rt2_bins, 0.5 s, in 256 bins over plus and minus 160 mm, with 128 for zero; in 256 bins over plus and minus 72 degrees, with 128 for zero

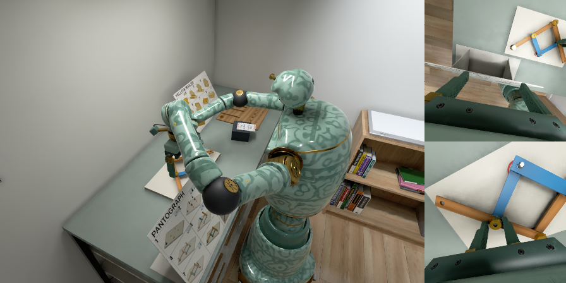R 575 13 63, 0 0 -100, 19 98 0, 31. L 417 343 345, 0 0 -100, 0 -100 0, 110. Base. Camera 61 849 937, 33 -71 -63, -90 -43 1

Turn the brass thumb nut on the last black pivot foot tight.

0 127 127 128 128 128 128 223 128 128 128 128 128 128 0 128 128 128
